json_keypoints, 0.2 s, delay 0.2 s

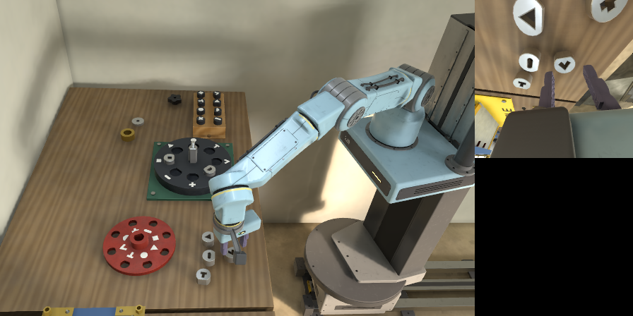R 702 285 49, 0 0 -100, -98 -20 0, 42. Camera 926 880 880, -28 -71 -65, -95 30 7
{"arm": {"points": [701.7, 285.6, 168.9, 732.1, 291.7, 49.0, 671.7, 279.3, 48.9]}}

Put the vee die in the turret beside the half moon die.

{"arm": {"points": [702.4, 283.6, 167.4, 733.0, 289.4, 47.5, 672.4, 277.6, 47.3]}}
